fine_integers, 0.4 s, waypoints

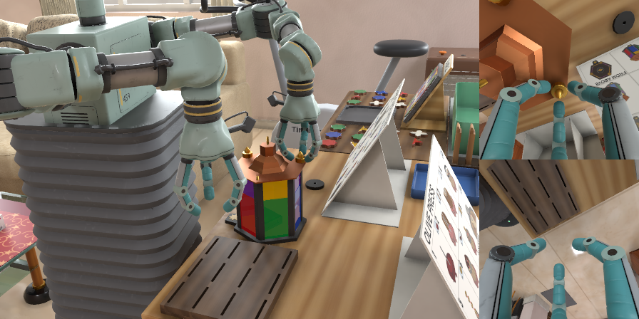R 416 -381 1020, 0 0 -100, 39 -92 0, 44, tips 0 -30 147, 26 15 147, -26 15 147. L 516 2 951, 0 0 -100, 9 100 0, 31, tips 0 23 146, 20 -11 146, -21 -12 147. Base. Camera 664 -1075 1412, -25 88 -40, 97 24 -6
41591,-38103,101976,30792,6198,-33,4440,0,-3016,14666,2624,1531,14676,-2603,1503,14670,51580,194,95121,-1401,-31372,-23,3052,0,2299,14632,2005,-1128,14633,-2054,-1199,14683,0,0,0

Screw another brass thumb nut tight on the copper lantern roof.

41593,-38100,101966,30792,6198,-34,4454,0,-2949,14671,2610,1532,14681,-2579,1518,14663,51595,201,94474,4848,-31004,-65,1545,0,1429,14438,986,-613,14347,-958,-525,14300,16,6,1
